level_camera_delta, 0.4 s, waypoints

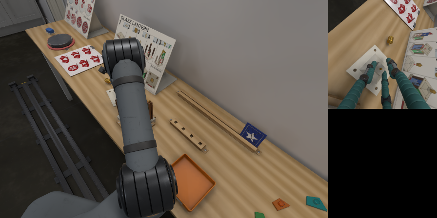R -217 639 698, -29 80 52, -39 -60 70, 37. Base. Camera 1490, 2 76 65, 100 -2 0

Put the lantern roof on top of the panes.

R500500499500500500463
